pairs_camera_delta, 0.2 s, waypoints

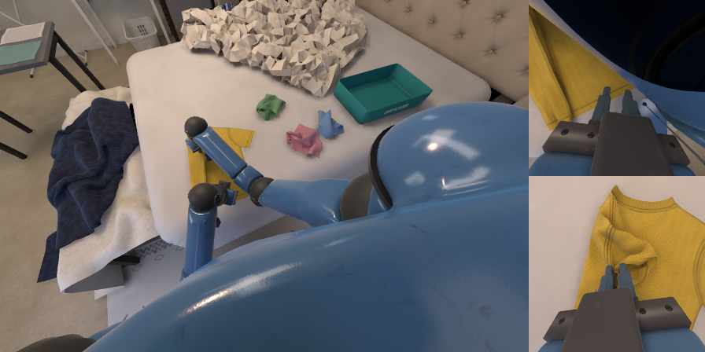R -293 -128 815, -27 17 95, 75 -59 32, 12. L -129 67 685, 13 5 99, 96 25 -14, 25. Base. Camera 691, 0 -48 -88

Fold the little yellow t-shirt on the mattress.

R: grip=-6 | L: position x=+0 y=+0 z=+0 | base forward=+0 left=+0 turn_left=+0.0
